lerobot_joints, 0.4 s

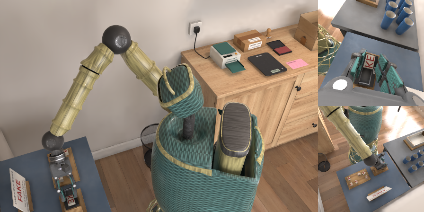R joints 146 0 44 111 22 -42 79, 502 246 130, -34 51 -79, 83 55 -1, 37. Torso joints 449. Camera 3 883 1324, 14 -71 -69, -98 -19 1
{"j1.pos": 146.0, "j2.pos": -0.4, "j3.pos": 44.3, "j4.pos": 110.7, "j5.pos": 22.2, "j6.pos": -42.4, "j7.pos": 78.5, "grip.pos": 33, "t1.pos": 448.8}

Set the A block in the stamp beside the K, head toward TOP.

{"j1.pos": 149.5, "j2.pos": 2.7, "j3.pos": 40.5, "j4.pos": 115.3, "j5.pos": 26.3, "j6.pos": -36.0, "j7.pos": 83.1, "grip.pos": 33, "t1.pos": 448.7}
